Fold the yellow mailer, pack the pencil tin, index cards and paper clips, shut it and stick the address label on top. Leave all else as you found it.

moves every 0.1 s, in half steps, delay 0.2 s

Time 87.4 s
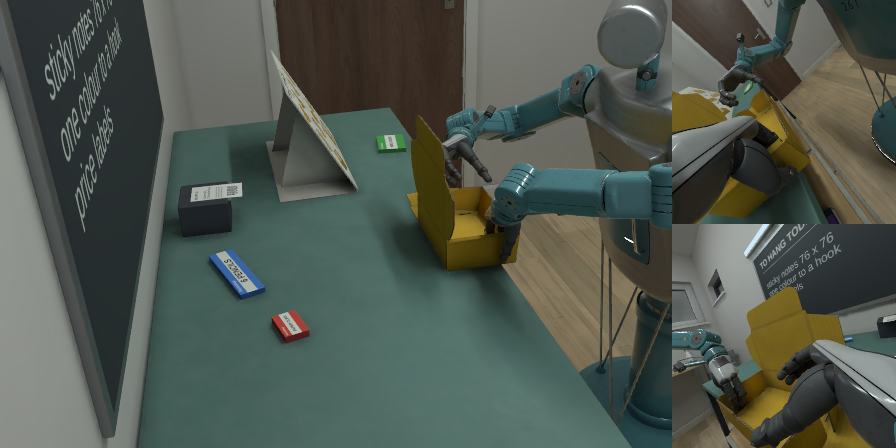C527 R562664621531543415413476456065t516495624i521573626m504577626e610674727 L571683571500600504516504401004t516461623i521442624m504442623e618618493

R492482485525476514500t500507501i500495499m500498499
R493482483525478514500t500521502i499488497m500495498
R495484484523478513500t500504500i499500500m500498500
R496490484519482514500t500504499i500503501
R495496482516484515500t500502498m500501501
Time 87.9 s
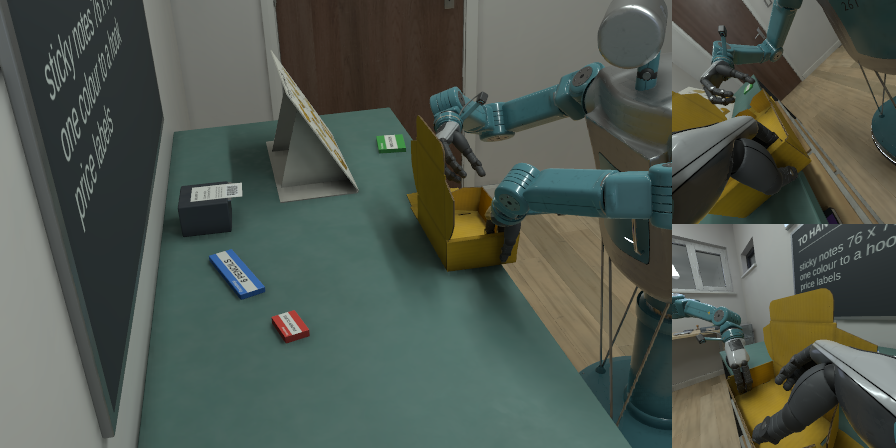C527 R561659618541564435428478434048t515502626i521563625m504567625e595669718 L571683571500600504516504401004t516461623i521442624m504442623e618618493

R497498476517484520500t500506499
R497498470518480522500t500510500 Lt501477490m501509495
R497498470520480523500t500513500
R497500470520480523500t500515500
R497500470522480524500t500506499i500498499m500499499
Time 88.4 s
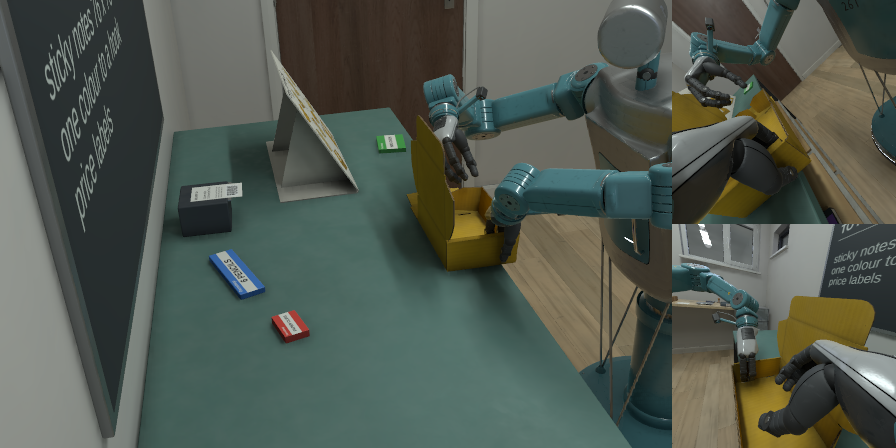C527 R560658612538581456447480418039t516512625i521566626m504566625e582662706 L571683571500600504516504401004t516461623i521442624m505442623e618618493

R497500468521478525500t501515497i500491497m500495498 L500502500
R497498468520478525500t499502500i500501500m500501500
R499500468520480523500t499503501m500501501
R499500470520480523500t500503499i500501500m500500501
R499500470521478525500t501515496i500491497m500495498
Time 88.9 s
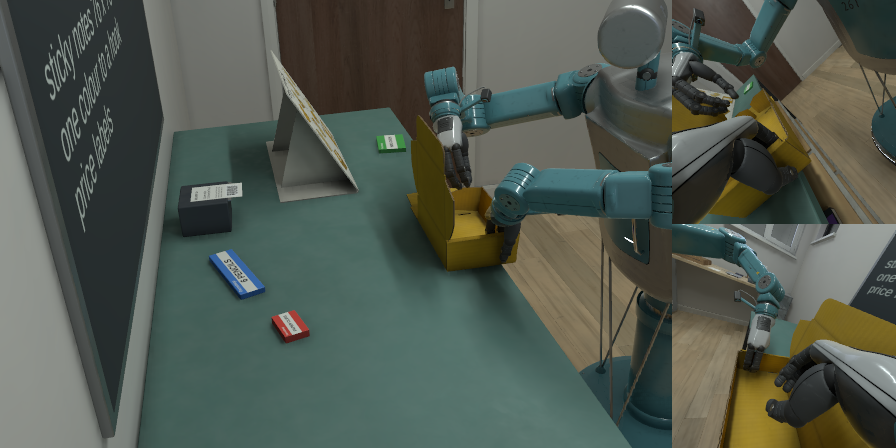C527 R558659606526594477465487407019t516529623i521561624m504564624e575656696 L571683571500600504516504401004t516461623i521442624m505442623e618618493

R499500470521478525500t500500501i500501500m500501500
R498502466520480523500t499496502
R497504449516484517500t499492502i500507502
R495506429511490512500
R492512412
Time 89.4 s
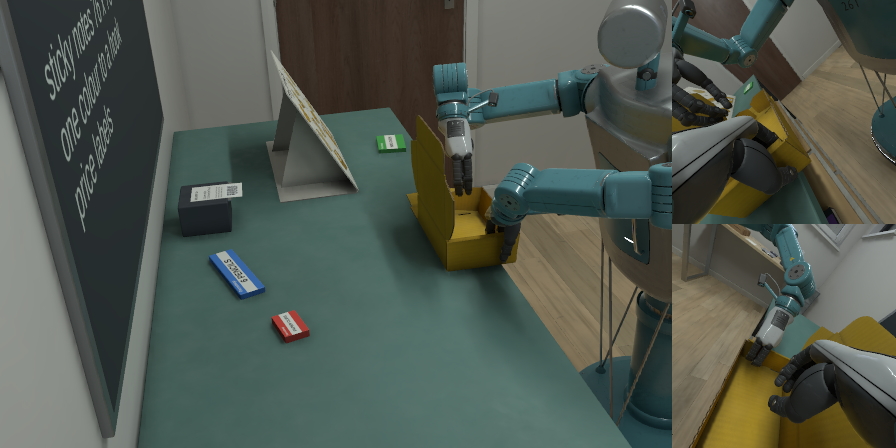C527 R557659598508600499485500401018t515531624i521563624m504565625e570647683 L571683571500600504516504401004t516461623i521442624m505442623e618618493

R494518404
R498530420497500501500 Li499512495m500510494
R500534446
R500524473
R499510489
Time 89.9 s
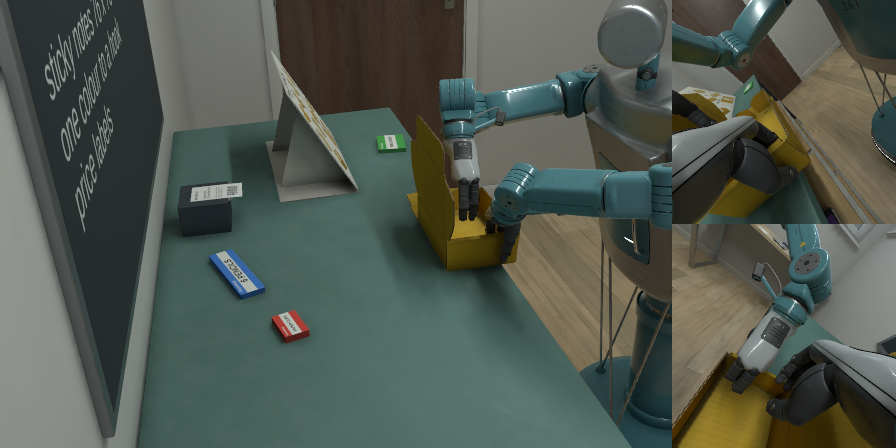C527 R556663578502600504490505401024t515528624i521566625m504566625e569644663 L571683571500600504516504401004t516460623i521442624m505442623e618618493

hold
R500500500500500500500
Lt500478490
R501504503500498500500
R501510503500494500500
R501518503
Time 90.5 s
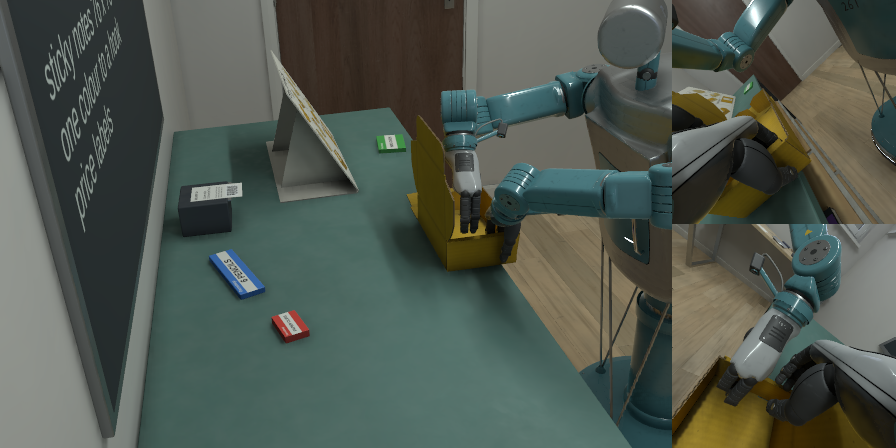C527 R556666574502600504490504401024t515528624i521566625m504566625e569645661 L571683571500600504516504401004t516461623i521442624m505442623e618618493

R499522502500498500500
R499524502e499508510
R499532504
R498540506
R498544508i500503501
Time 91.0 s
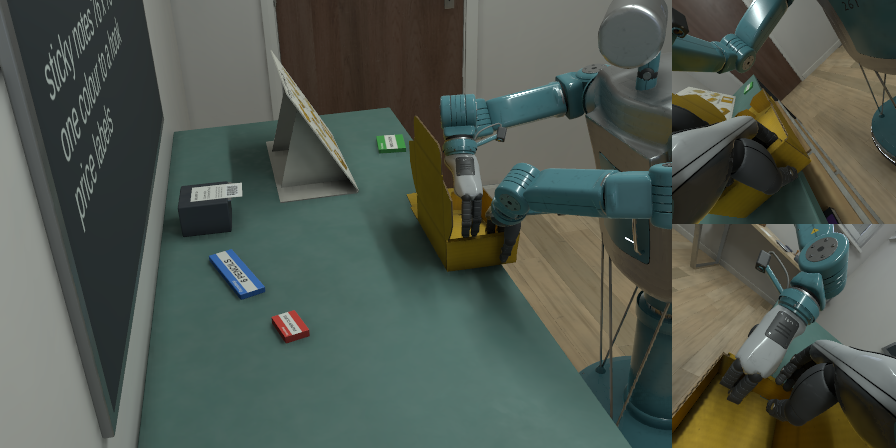C527 R556669574501600502493502400022t515528624i521564624m504566625e569647662 L571683571500600504516504401004t516460623i521442624m505442623e618618493

R498546508i501504502
Ri501505503
Rm500503502
Ri501507504m500504502
Ri501508504 Lm500511493
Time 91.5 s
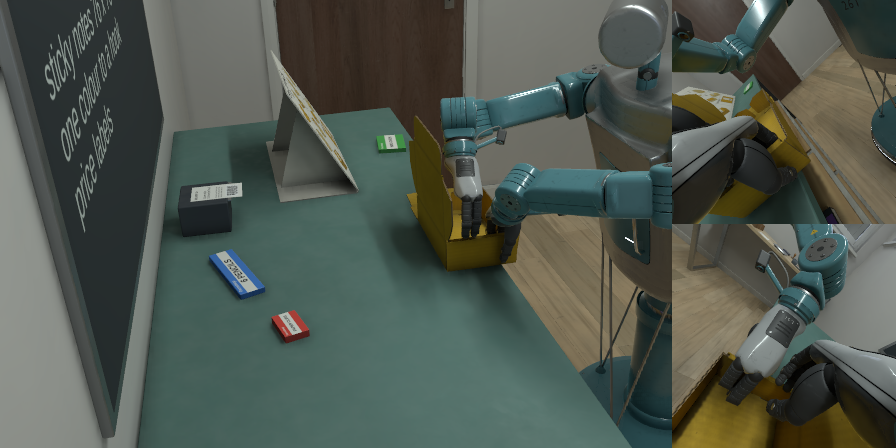C527 R556669574501600499492499400021t515528624i521563623m504564624e569648663 L571683571500600503516503401004t515460623i521442624m505441623e618618493

Ri501509504m500505502
hold
R500544508t500499500i501511503m500505501 Lt501484494i500509497m500509496
R498532506i501512502 L497500503500498500500t500494498i500503499m500503499
R499516504i501512502m500504501 L496500505500496500500t500501500i500499500m500499500
R499498502i501512502 L496498507t500501500
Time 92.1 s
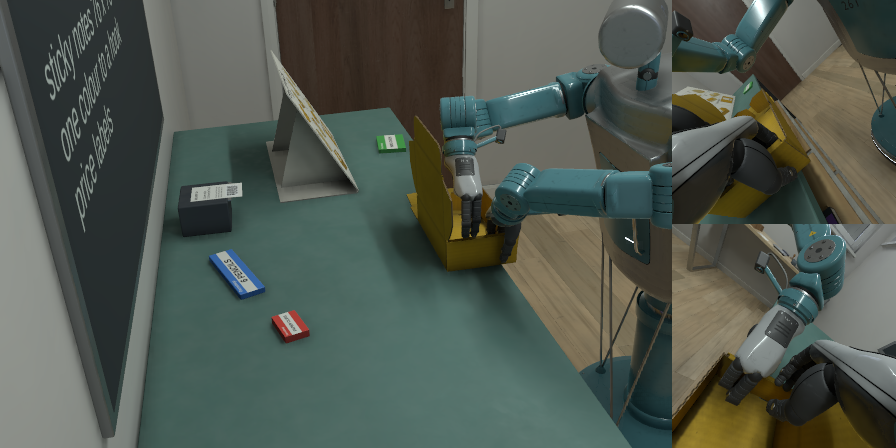C527 R556669574501600499492499400023t515527624i521563625m504567625e569648663 L571683571500600503516503401004t515461623i521442624m505441623e618618493

R501482504 L498496508502498501500t500501499i500497500m500498500
R502464520m500500501 L498494506t500501499i500497500m500497500
R508452542i499495499m500498499 L499494504t500506500i500494500m500494501
R511460566i499492498m500497499 L499498504t500509501i500494501m499493502
R513470586 Li500496501m499495502
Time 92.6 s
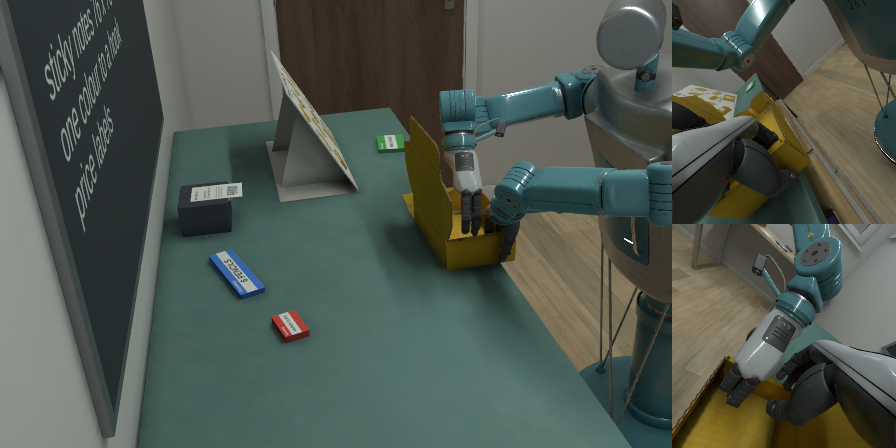C527 R556664577502600503493503400031t515527624i522576627m504570627e568644665 L571682572500600504518504402011t515464623i521439624m505439623e617617493

R512482596i500496499 Lm499498501
R508488597 L500498500m500500501
R504494587 L503480499498500499500
R500498573 L506460495494500498500
R499500544e508498540 L506444495494500498500
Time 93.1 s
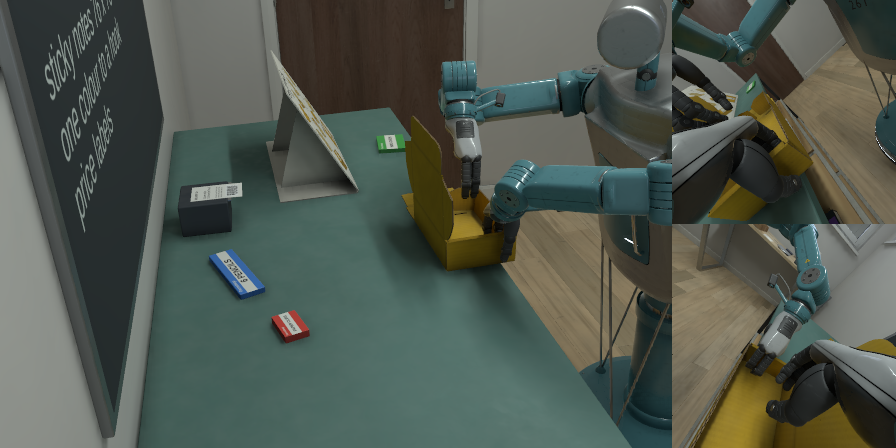C527 R559657597501600503492503400026t515526624i521567625m504567626e569645681 L571682572500600504518504402024t515472624i521434625m504433625e617617494

L503440497496500499500
R499502502 L501442498
L501450498
L500468500
hold
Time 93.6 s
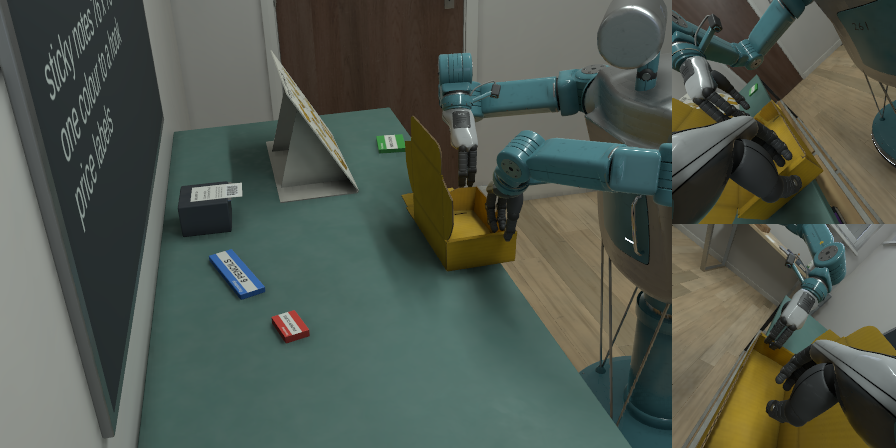C527 R559657607502600503493504400025t515526624i521567625m504567626e571645690 L572669571500600501518501402024t515473624i521434625m505433626e620611494

hold
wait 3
R503498499 L502500501
hold
hold
hold
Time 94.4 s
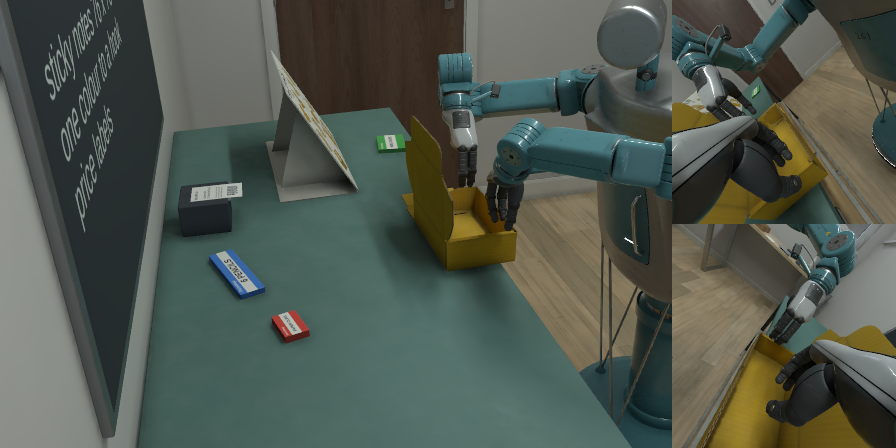C527 R560657607502600504493504400025t515526624i521567625m504567626e571645689 L572664571500600501518500402024t515473624i521434625m505433626e621609494

R499502518494498500500 L478500516500498500500e481488519
R498502539487494500500 L455498536500494500500
R495504570479490500500 L435504555498490499500
R495502591471486499500 L429514560496490499500
R495504603466484500500 L446548554494492498500
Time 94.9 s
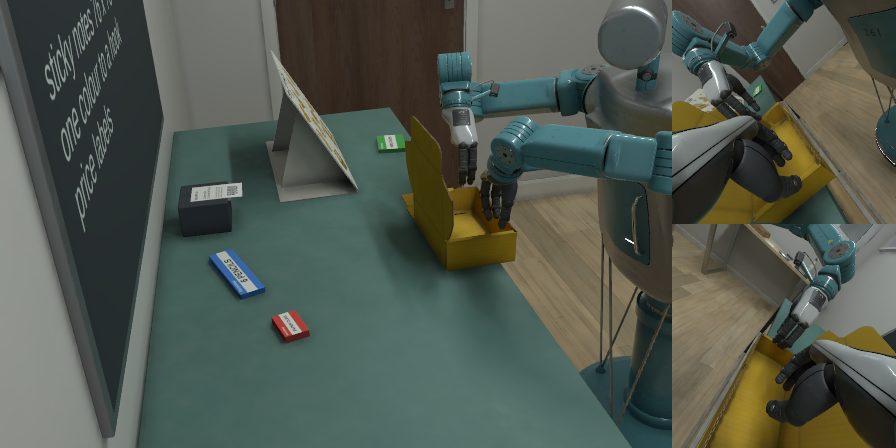C527 R559657612502600497495497400025t515526624i521567625m504567626e574649698 L566664576501600500521500402024t515473624i521434625m505433626e613607501

R497504606465484500500 L468578542494494500500
R497506604467484498500 L487586523496496501500
R497506599469484499500 L496574507497498501500
R495504578475488499500 L500554500
R497502551484492499500 L502538501
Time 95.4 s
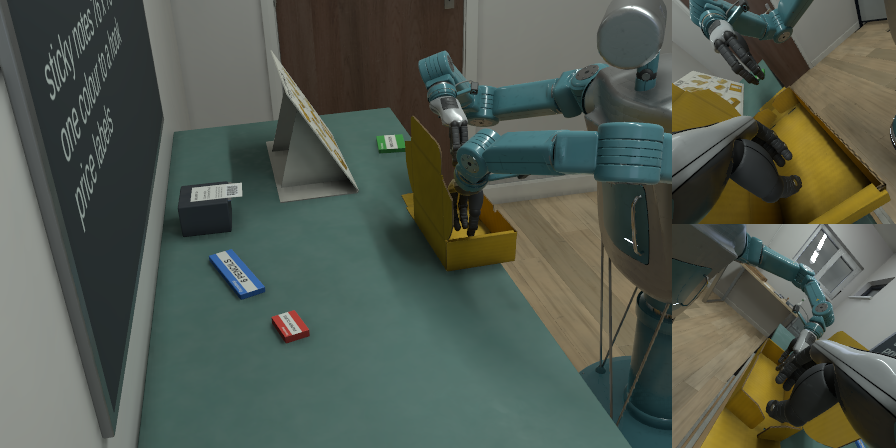C527 R559658635503596471508471405025t515526624i521567625m504567626e589658718 L556677587502600496526496404024t515473624i521434625m505433626e603610512

R499502525492494500500 L502528501
L503528499i500498501
R497502501 Lm499498501
Li501495502m499496501
hold
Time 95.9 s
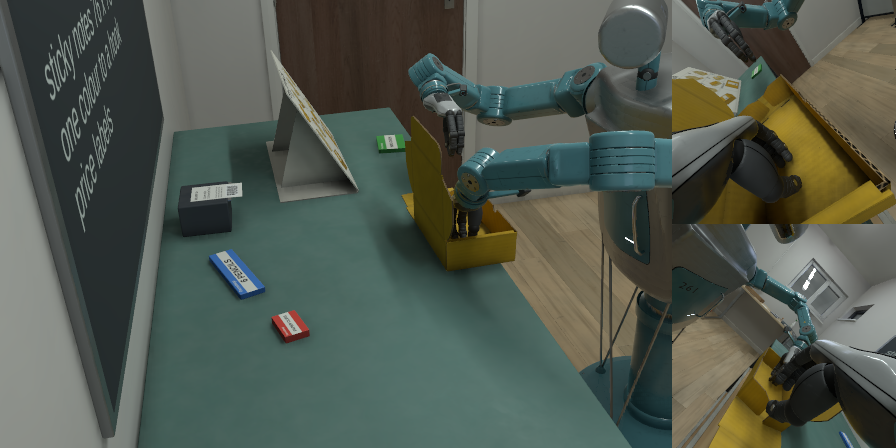C527 R559658647506591458514458411025t515526624i521567625m504567626e597661725 L556685588500600497527497404022t515473624i521437624m505436624e601613512

L502526492t500500501i501493503m499495502
hold
Li500492503m500496502
L504528495i500491502
R494502498 Lm500496502
Lt499501500i500490502
Li500489502m500496502
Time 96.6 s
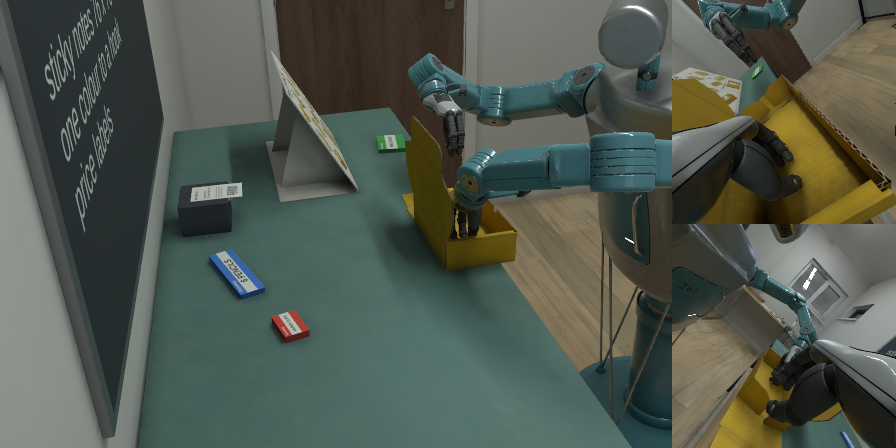C527 R559658647506591458514458410025t515526624i521567625m504567626e597661725 L556684588501600498527498404022t516472625i521437625m504434625e601613512

hold
Lt499502500i500488502
Li500487502m501495502
L506528495
L511528497i500486502
L520528498
L529528501i501486503
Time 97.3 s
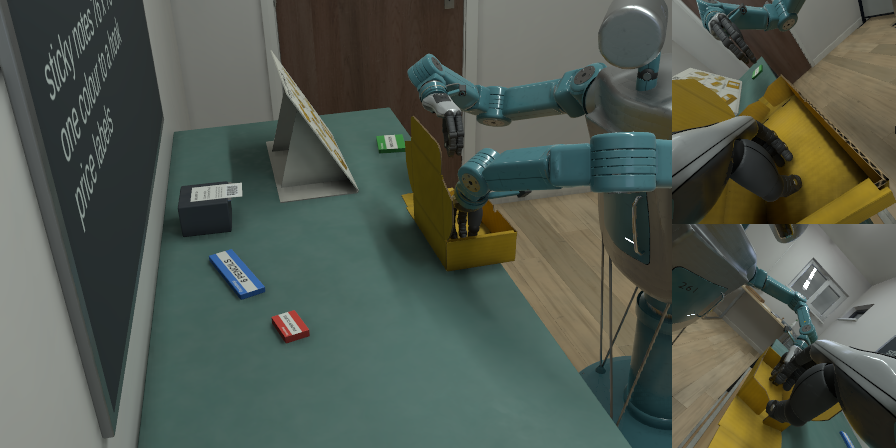C527 R558658647506591458514458410025t515526624i521567625m504567626e597661725 L556685587500600498527498404023t515472624i521436624m504433625e602613512

L535528502t500503500i501486503
L533528502m500497502
Lt501500500i502488502
L509530497t501499500i502490502m500500501
L503530497i503491502m500501501
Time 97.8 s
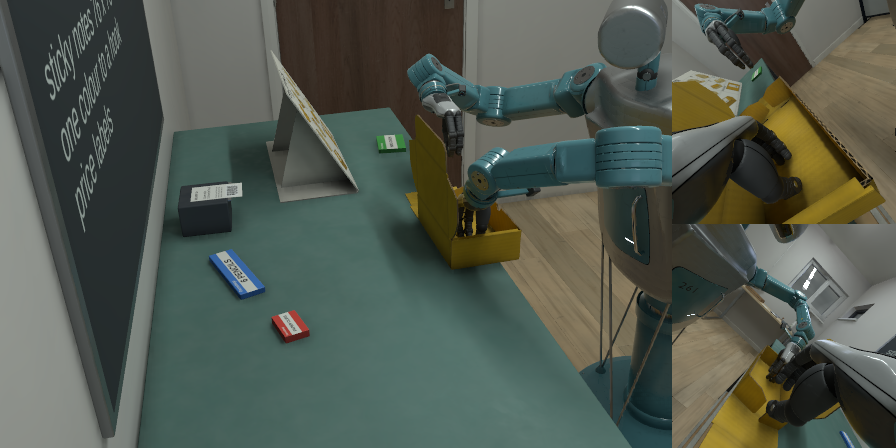C527 R558658647506591458514458410025t515526624i521567625m504567626e597661725 L560684588499600498528499404029t514475624i520431626m504430626e603610511

Lt500499500
Li503491502m500501501
Li503491501
Lm499501500
R499502502t500501500m500499500 Li502492501
R501512517496506499500t501503499i500498499m500498499 Lm499501500
R504524535490512499500t500501500i500499500m500499500
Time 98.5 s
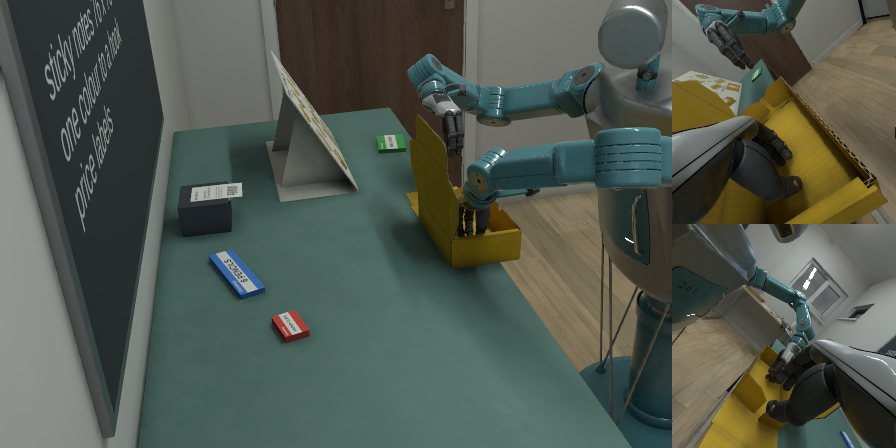C527 R558658647506591458514458410025t515526624i521567625m504567626e597661725 L560684588500600499527499404027t515474624i521432626m505432626e603611511

R507534550485518500500t501502500i500498500m500499500e580490558 Li501493502
R509540559481520500500t501506499i500496499m500498499e597476566
R508540561481522500500t500499500i500501500m500501500 Li501493502
R508538557484520499500m500501500e582482538 Li501494502m500501500
R507536552485518500500i500503501e572512518
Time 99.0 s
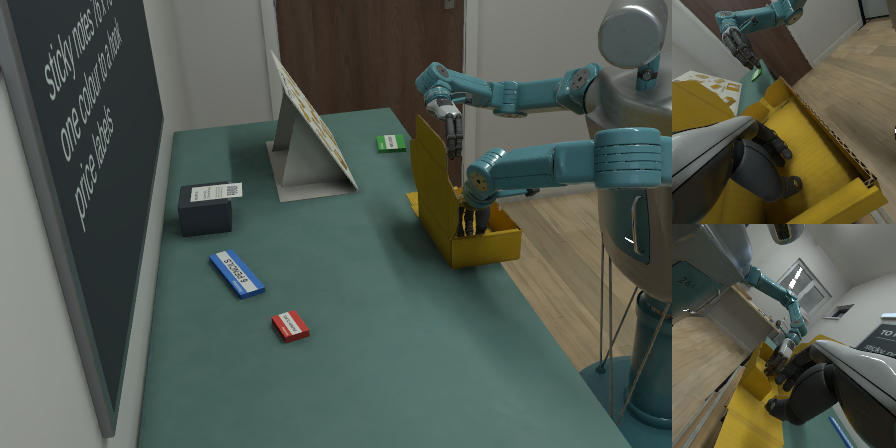C527 R560665658499585447502447415018t516531623i521563624m504565625e617657738 L560684588500600499527499404026t515474624i521432626m504433626e603611511

R507540550484516499500t500498501e565550499
R508550555479516500500e565574485 Li501494501
R507560559475514501500 L506530494i501495501
R507570546468504501500 Lm500499500
R502578526466496502500
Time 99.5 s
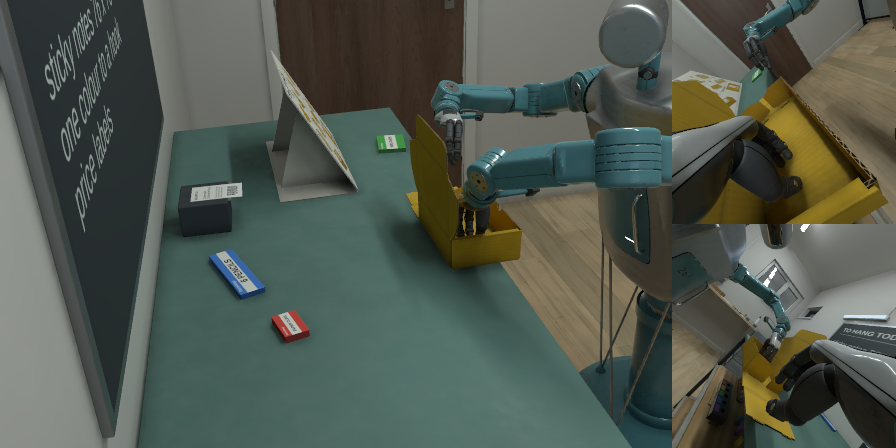C527 R562675672489575434490433426024t515527624i521566625m504566625e635670738 L560684588500600499527499404026t515474624i521432626m504434626e603611511

R500590508470492503500
R499598496474494502500e489560453 Li501496501
R502590473480496502500e493550456
R505572456487498500500
R506540445
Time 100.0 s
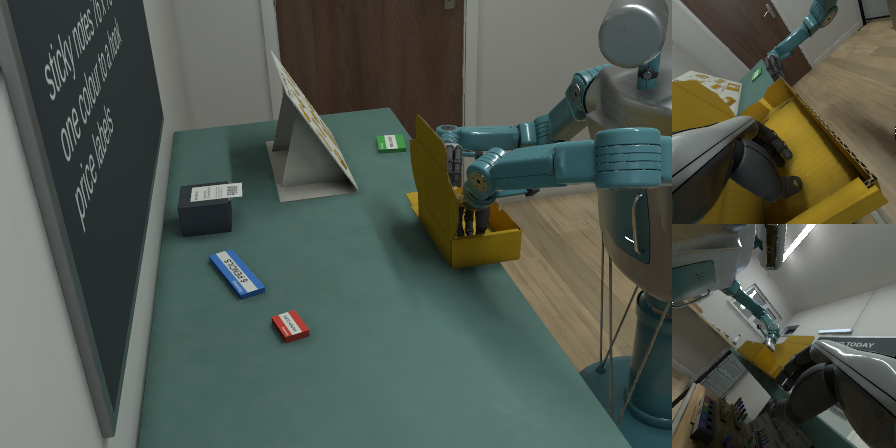C527 R563693676489555417493417445024t515527625i521566625m504566625e636685728 L560684588500600499527499404026t515474624i521432626m504433626e603611511

R506514447500500500500 Li500497501
R504502468
hold
hold
R498500499 Li501498501m501500500
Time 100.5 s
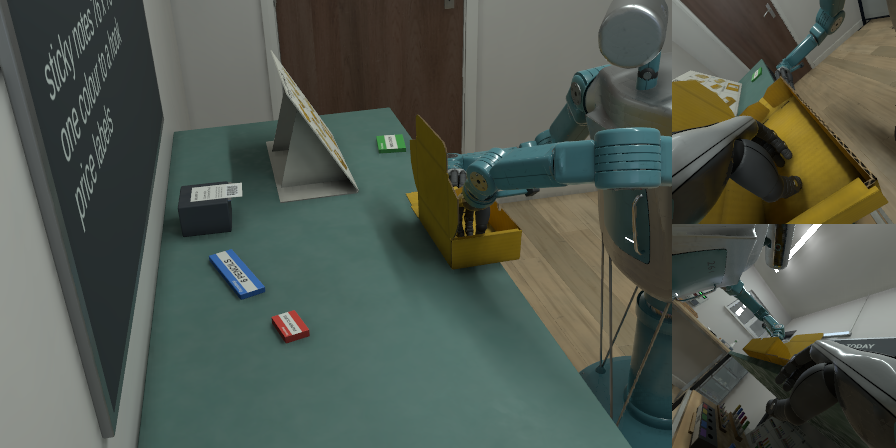C527 R564702665489550414494414450024t515527625i521566625m504566625e637692721 L560684588500600499527499404026t515474624i521432626m504433625e603611511

hold
R499490496501502498500
R499472491505504497500
R500452487507506498500
R500438485506506500500e511476526 Li500498501
R500434479504502499500e501474525 Lm499500500
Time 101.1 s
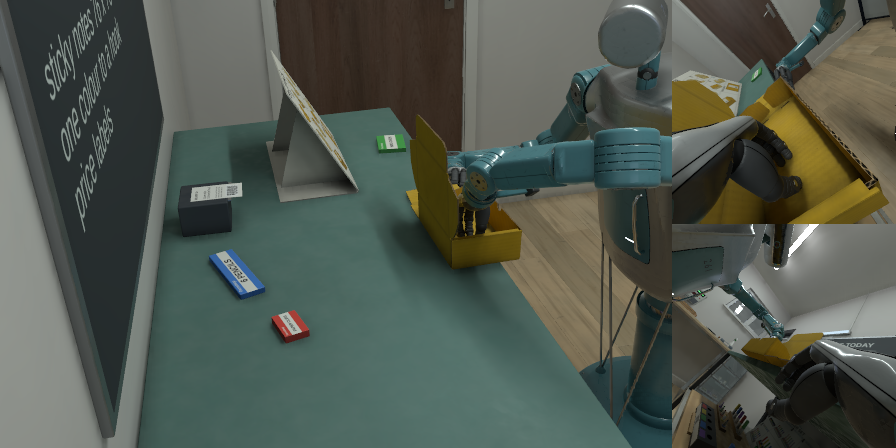C527 R564700664488552415493414449024t515527625i521566625m504566625e638691722 L560684589500600499527499404026t515474624i521432625m505433625e603611511

R495436475503496499500e484478518
R487442469500490500500e462486509 Li501499501
R479448460500484500500
R469456453500478500500m500501501
R463464449500476500500
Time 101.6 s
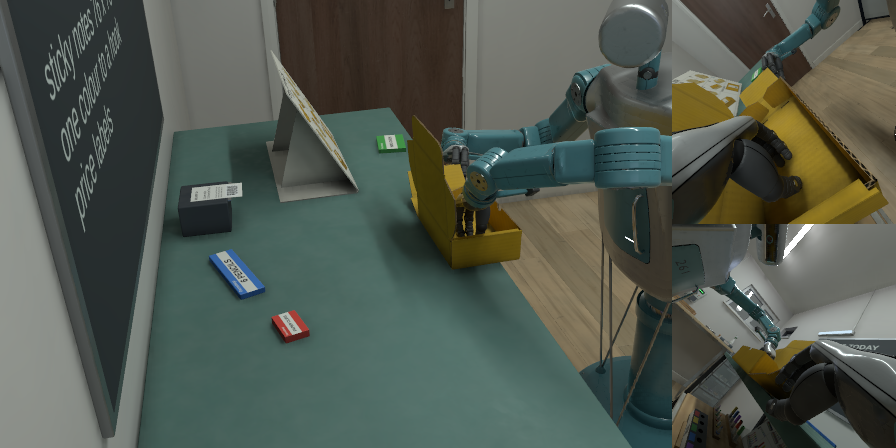C527 R564684659489554417493416446024t515527625i521566625m504566625e635685727 L560684589500600499527499404026t515474624i521433625m504433625e603611511

R460470446500474500500m500501501
R461472442500476500500 Li500499501
R468476440500482500500m499502500
R478480437500488500500
R497486441500494500500 Lm500499500
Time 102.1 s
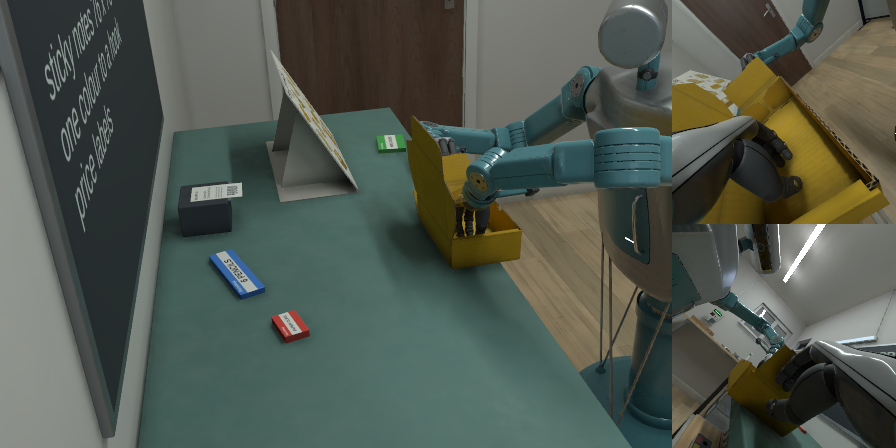C527 R556674645507554416505416446024t515527625i521566625m504566626e613684720 L560684589500600499527499404026t515474624i521433625m504433625e603611511

R527494454504498501500m500502500
R547500470504500499500e524502518
R550502482504500499500m501500500
R539510483510500501500i500503501
R522518484518500503500i500504501
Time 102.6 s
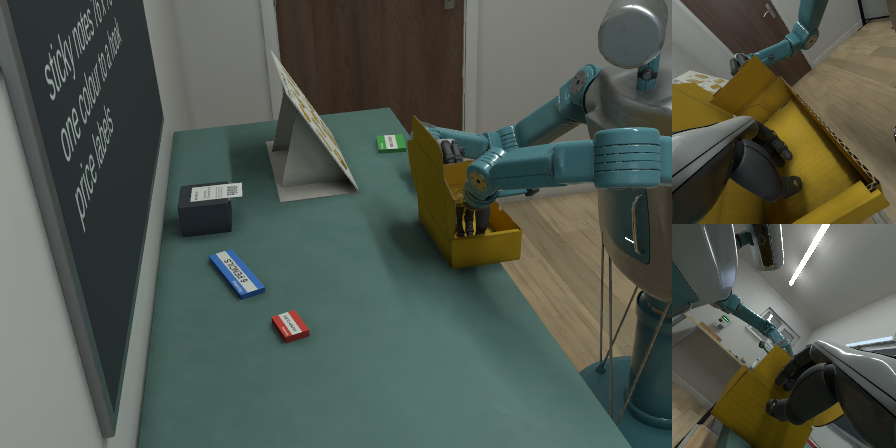C527 R559670633512556418508417445023t515527625i521564625m504567625e607685715 L560684589500600499527499404025t515474624i521434625m504433625e603611511

R509526484528500504500i501505502m500501501 Li500494502m500499501
R503532484534498504500 Lt501499500i500493502
R502532486539498504500 Li500492502
R501526490541500504500i500499500m500497501 Li500491502
R500524492542500505500i500497499m500495500 Lt501499500i500490502m501499501
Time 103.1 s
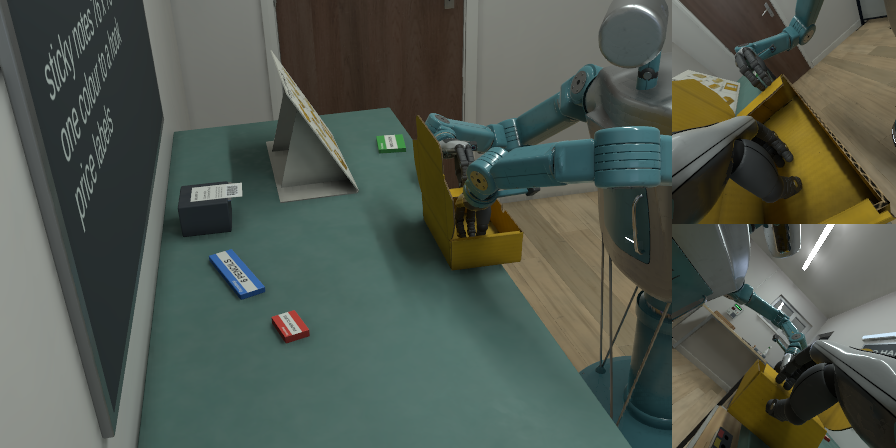C527 R564674630510572431511430429027t515527625i522569627m504569626e606679720 L560685588501600498527498404024t515474624i521437625m504434625e603611511

R499526491542500505500i499495499m500493499 Lt501499500i500490502
R499526491542500505500i499493498m501492498 Lt501499500i500489502
R497520495541500504500i499493498m501492498 Li500489502
R497516495541500504500i500494498m500493498 Li500488502
R497516495542500507500i500494499m500493498
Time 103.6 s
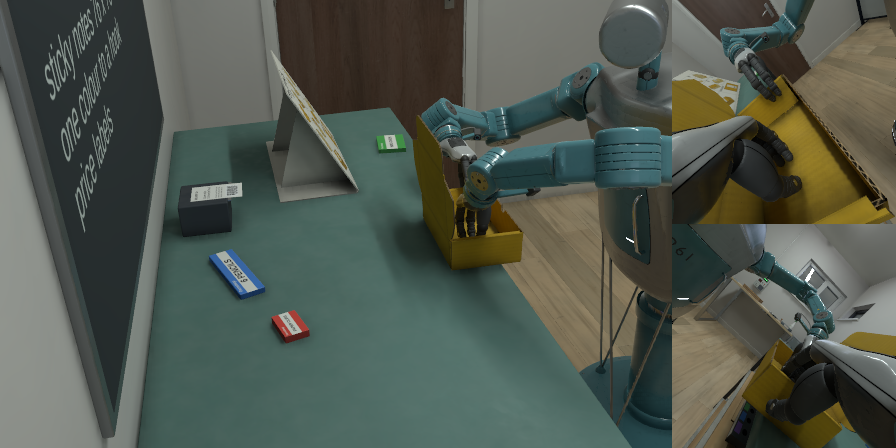C527 R565678628506590457513456411027t515527625i521570626m504569626e598672719 L560684588500600498527498404023t515473624i521436625m504433625e603611511

R497516497540500506500 Li499487502
R496516499536502505500 Li499487503m500500502
R495516503527502502500m500494498 Li499487503
Ri500494499 Li499487503
R495514509506500500500 Lt500501500i500486502
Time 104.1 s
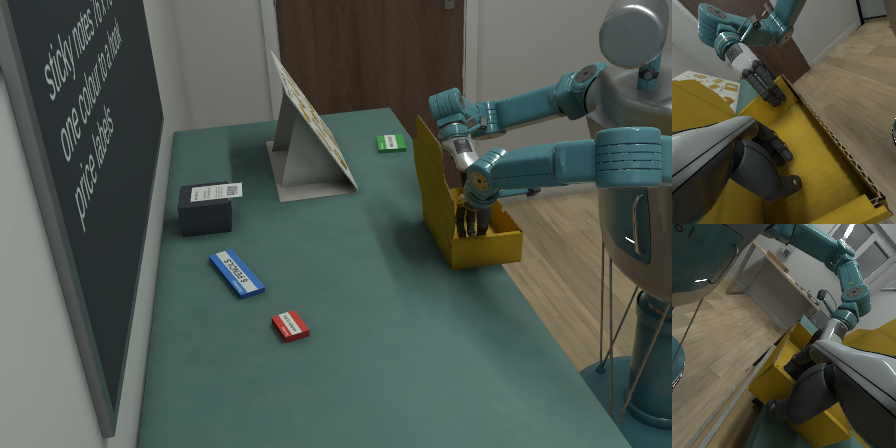C527 R565680627501599488515488402025t515527625i521567625m504567625e588665712 L560684588500600498527498404024t515472624i521435625m505433625e603611511

R495514509 Lm500500501
Li500485502
R496516507t500503500i500497500m500498500
R502516501503506499500t500506500i500499500m500500501 Li500484502
R508518496503510497500i500499500m500501501 Lm499500501
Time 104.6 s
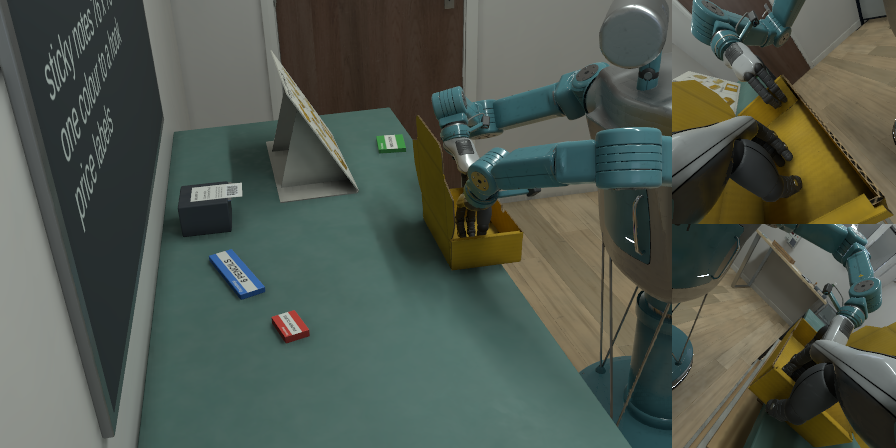C527 R565680626500600493515493401024t515527625i521567625m504566625e586664711 L560684588500600498527498404024t515473624i521435625m504433625e603611511

R507512498503508499500t500505500i500499500
R501506503t501507498i500494499m500497499 Li500483502
R498504506t503519493i499487496m500492497 Li500482502
R498504508t505529488i499480493m500488496
R497502510t505530487i499479492m501488495 Li501482502
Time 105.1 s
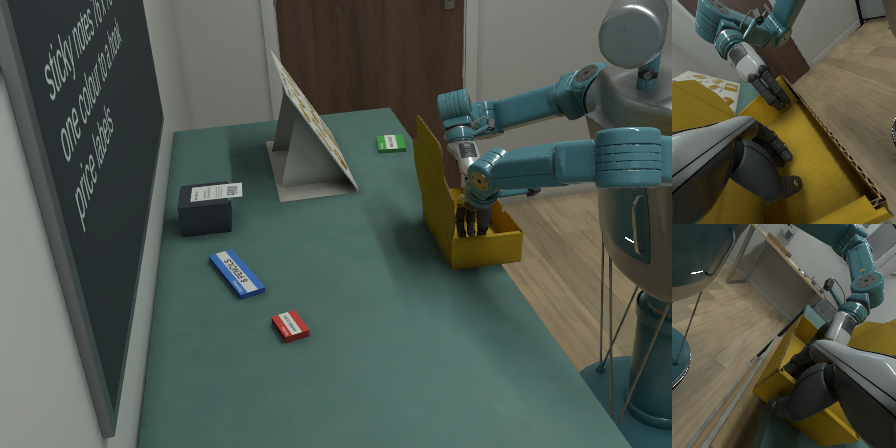C527 R566682626500600494510494401021t514531625i521567626m504568626e587665711 L560684588500600498526498404024t515473624i521435625m504433625e603611511

Li501483503
R498502506503500499500i499479492m501488495
R499504504504500499500i499482494m500490497
Lm500499501
R499502497 Li501483502
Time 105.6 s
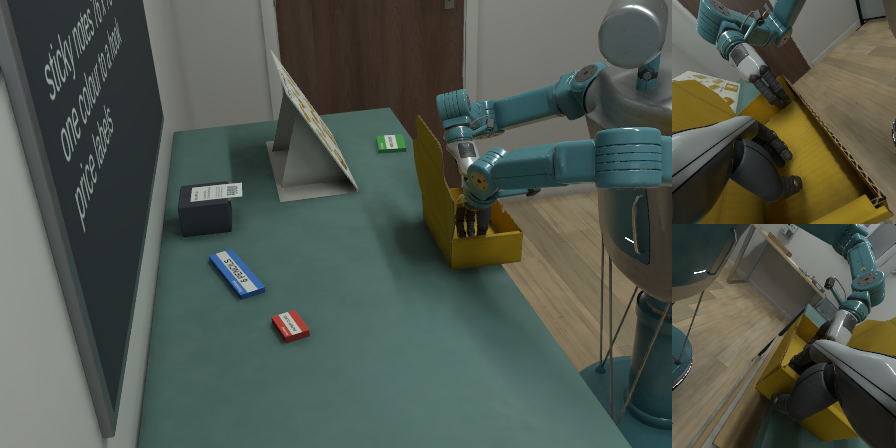C527 R566683628500600496510496401004t515539622i520557623m505559622e587665712 L560684588500600498526498404025t515473624i521434625m504434625e603611511

R499504497t505524489i500487495 Li501483502
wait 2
Lm500498501
hold
Rm500495498 L501526496t500499500m500499501
L501522496
R492504498 L495520494
R480504496 L485520493
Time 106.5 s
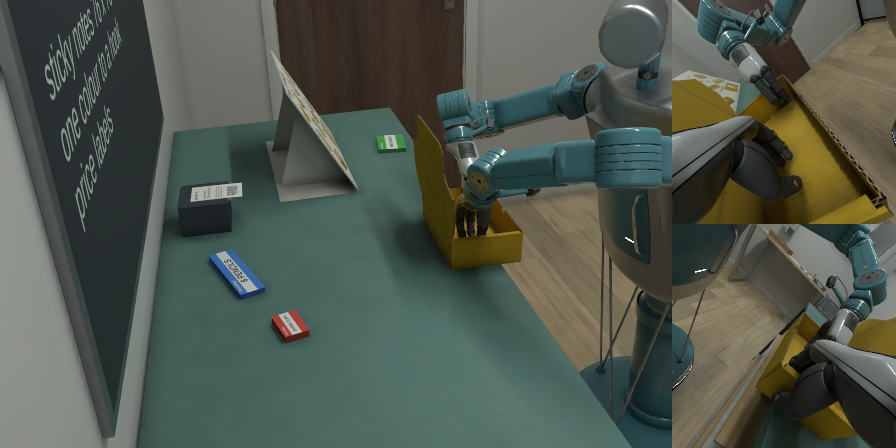C527 R566683628500600496510496401004t515539622i521557623m504559623e587665712 L560684588500600498527498404025t515473624i521433625m504433626e603611511

R466504494 L469520492
R452504492 L455520490496498499500i500486502
R447504490500498500500m500494497 L449520490i499487502m500499500
R445504489 L447522490496498499500i499488502
R443504489 L445522489i498489501
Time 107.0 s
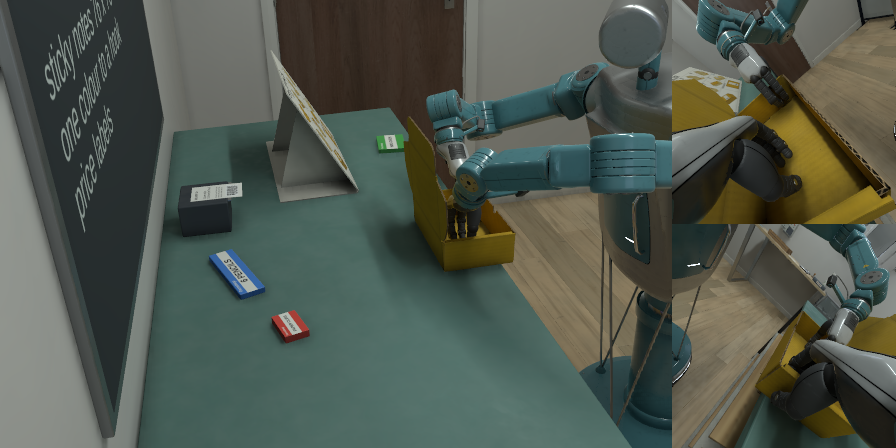C527 R559683627501600496510496401004t515539623i521557623m504559623e585664709 L554684587501600498527497404026t515472624i522430626m504433626e601613512

R442504491 L445522489i498489501m500501499
R449504490500498500500 L450522491
R457504491 L459522491496496501500i499490501
R468504494 L471512493
L485496495i499490501
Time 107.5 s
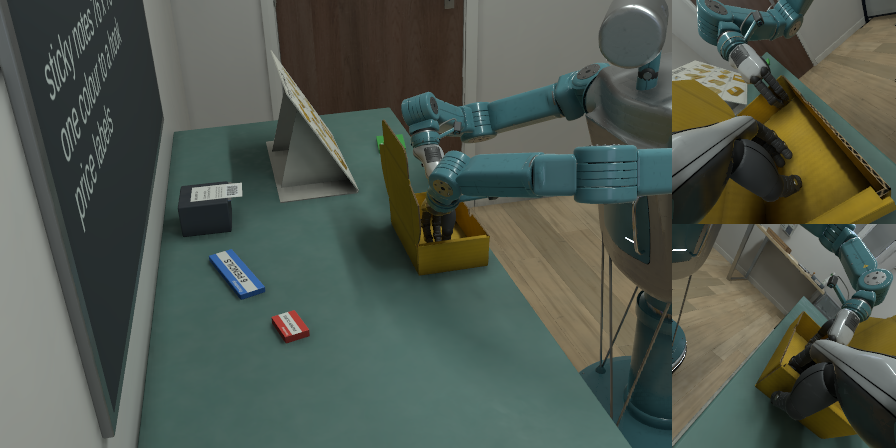C527 R546683625501600497512497401004t515539623i521557623m504558623e580663701 L541684585502600498528498404025t515472624i521432626m504434625e596619517

L491470501500500500500i499492501
Ri499488496m501493497 L491442510511502504500i500498500
L491424514520502508500i501508499
L491424514525502508500i501510498
L493436517516498503500
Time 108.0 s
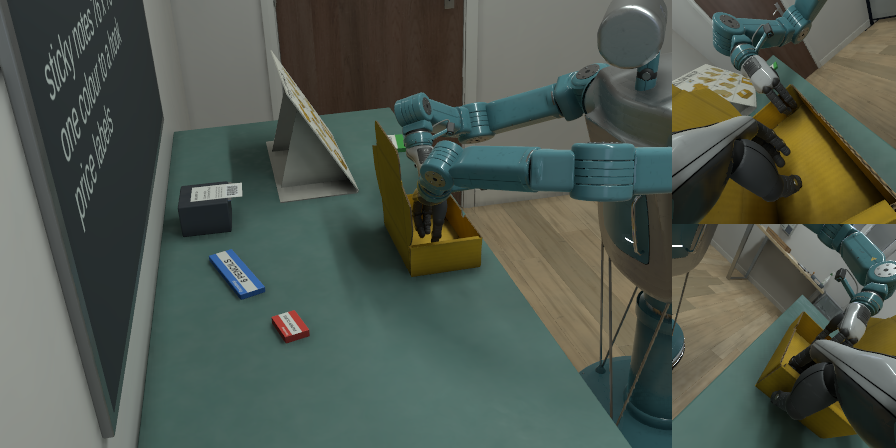C527 R544683624500600496512496401004t515539622i521557624m504559623e579662700 L538674586499600505527505404028t515472624i521425627m504434625e597618516

L496458520501494498500i500504499
Rt504523490m500492496 L501468530487490494500
L500470540480488492500
L494474555481488492500
L483486570487492494500
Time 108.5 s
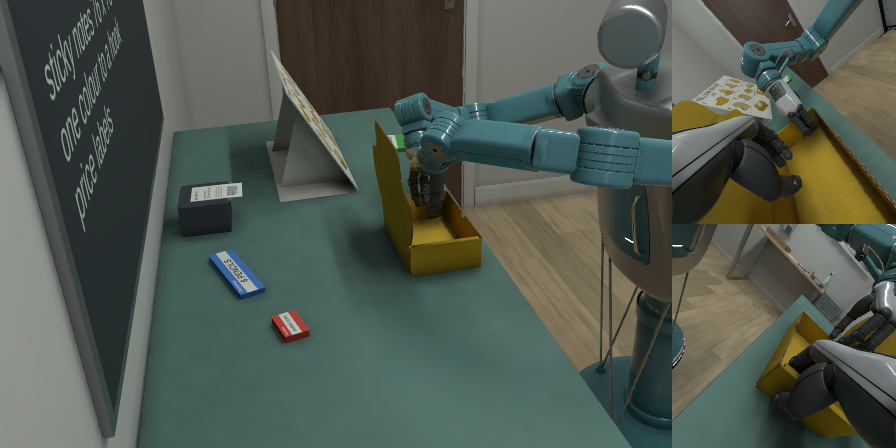C527 R544683624500600496512496401004t515539623i521557624m504559623e579662700 L537661593501600504533503406024t515473624i521433625m504434625e597610522

L473502580
L469516587498498499500
L474526576
L483532555
L491528531
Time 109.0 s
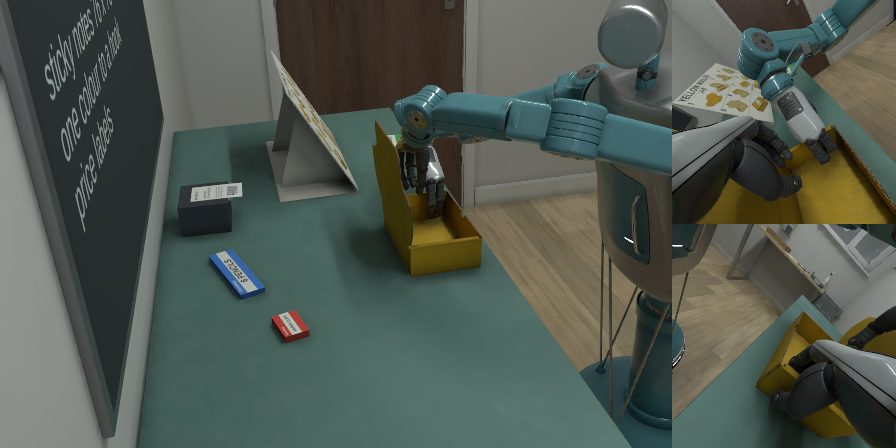C527 R544683624500600496512496401004t515539623i521557624m504559623e579662700 L532661611504600497537496407024t515473624i521433625m504434625e591609541

L496516511
Rm500491495
hold
hold
L498510499
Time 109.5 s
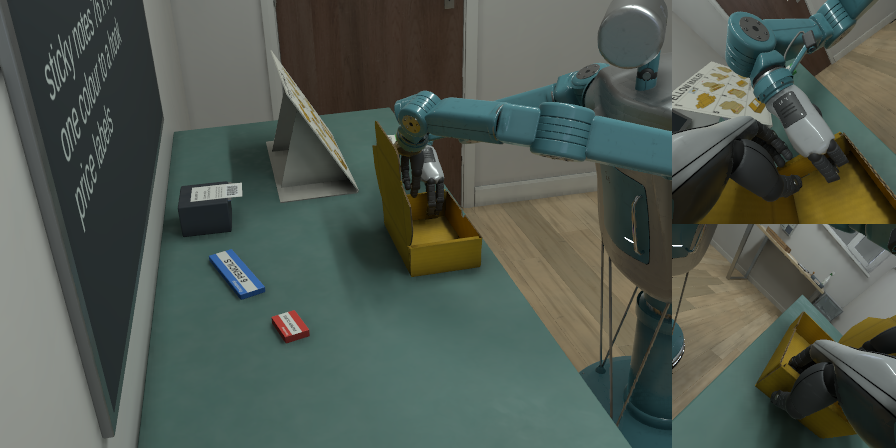C527 R544683624500600496512496401004t515539623i521557624m504559623e579662700 L531666617503600498537497407024t515473624i521433625m504434625e589613548

L499518497500498500500
L499524497
L501524498
L501528496
L501534496i500499501
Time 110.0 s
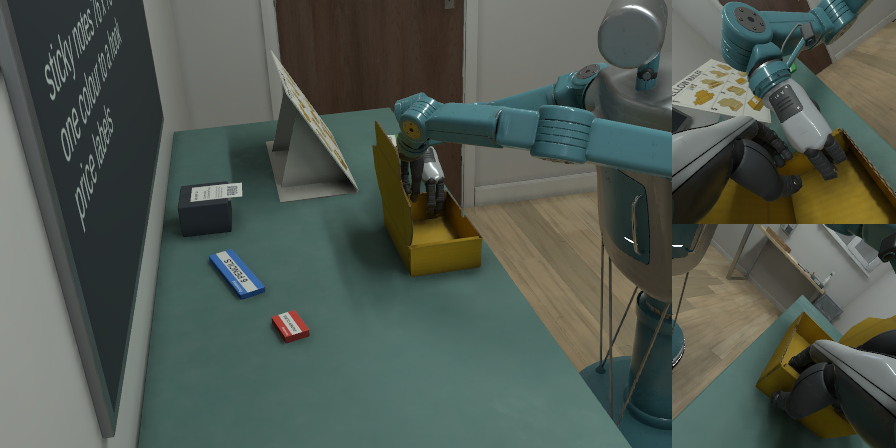C527 R544683624500600496512496401004t515539623i521557624m504559622e579662700 L530669616503600499538498408023t515473624i521435625m504434625e589614547

L502540494m500499501
L502546492i500497502m500498501
Rt504522490m501490494 L502546492
Li500495502m500497501
Li500494503m500496502
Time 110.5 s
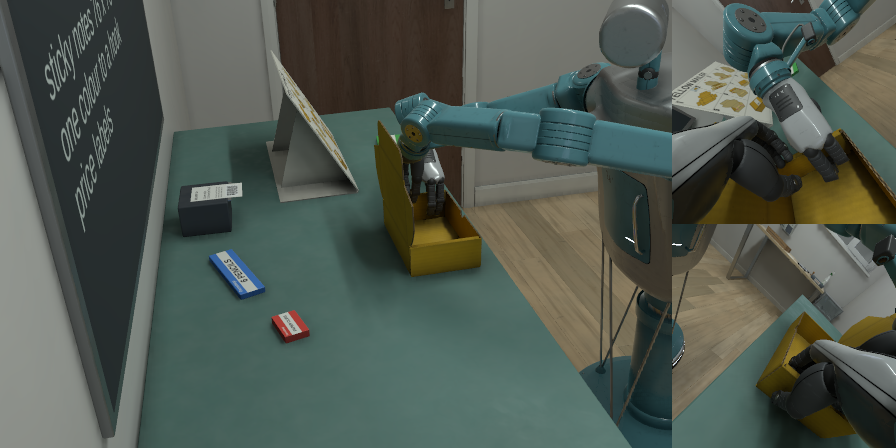C527 R544683624500600496512496401004t515540623i521558624m504559623e579662700 L530669617502600501539501408021t515472624i521437624m504436624e589615546

L502544492490502497500
Li500493503m500495502
L502546492i500492503
Lm500495502
R499502497t502511496i499493497m500494497 L502538494t500501500i500491503m500494502
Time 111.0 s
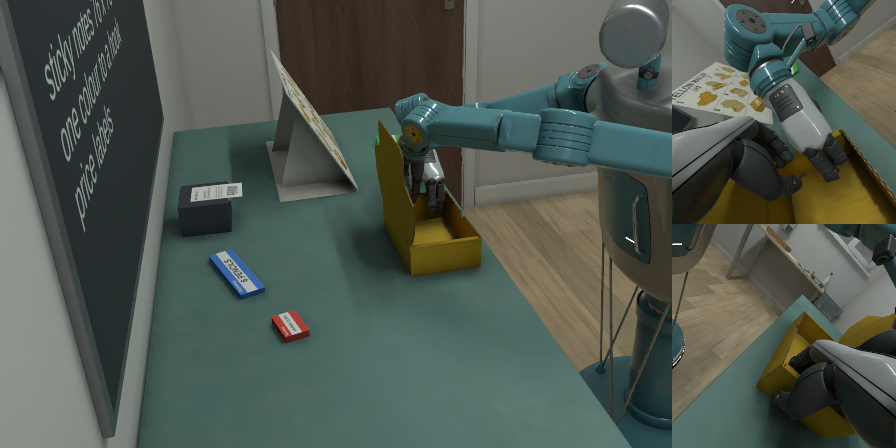C527 R544683624500600497512497401004t515540623i521558624m504559623e579662700 L530669617502600502539501408021t515472624i521437624m504435625e589615546

R499502496499498497500t501500500i500499500m500499500 L501522496i500490503
R500502494t500499500i500501500m500501500 L501506498i500490503m499494501
R500500492500498500500t500499500i500502500m500502500 L500490500
R502498492t500500499i500503500m500503500 L505474491i500492501
R502494494t500499499i500503500m500504500 L515456473i500498499m500503499
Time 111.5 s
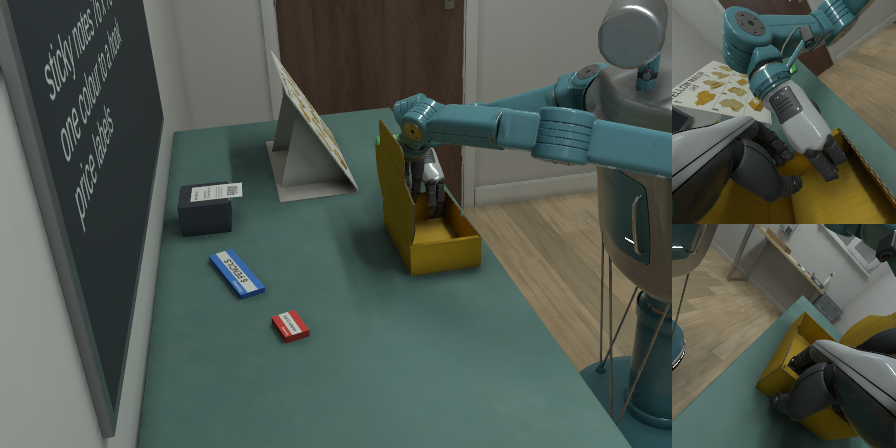C527 R544683624501600496513496401008t515536623i521558624m504559623e579662699 L530668616503600499538498408027t515473624i521432627m504430626e589614546

R501494496t500492500i500506500m500506501 L526456449i500505498m501504499
Rt500491501i500506501m500505502 L536464432i500506498
Ri500504501m500502502 L540476418i500505499m500502500
Rm500501501 L542484410m500501500
R501490503t501499501m500500501e497488503 L537492413
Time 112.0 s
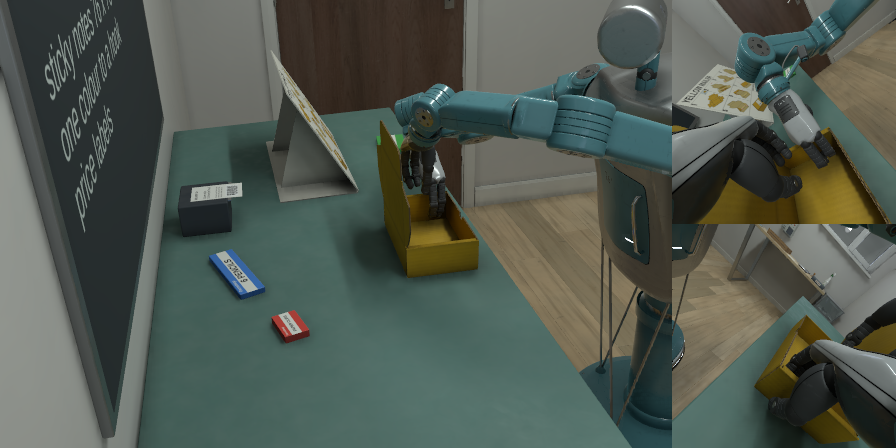C527 R544682623501600496513496401021t515529623i521566625m504566624e578662699 L536659605502600498538497408027t515473624i521432625m504432625e593607537

R503470505504500501500t501499501 L528496423
R503452505 L517500445
R503442503504500499500 L508502473
R501440503
R499444502502500501500
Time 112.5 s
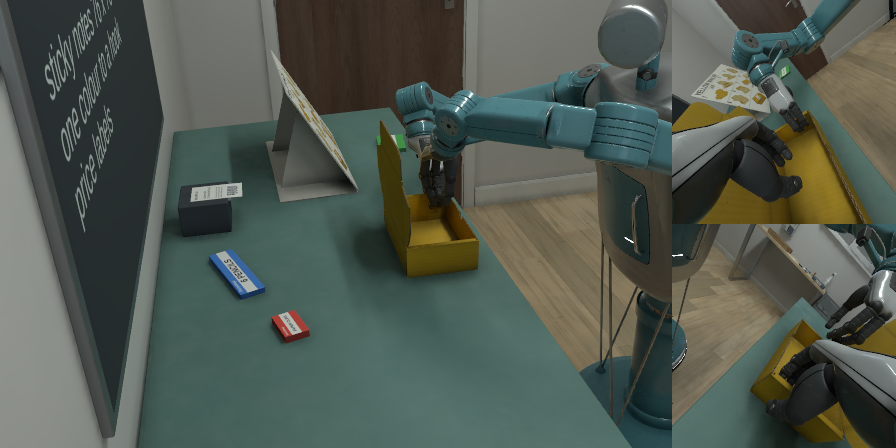C527 R545673623500600499513499401025t515527625i521566625m504567625e576656698 L544657586503600498538497408025t515473624i521433625m504433626e602604517

R500460500
R500480500
R500496500
hold
hold
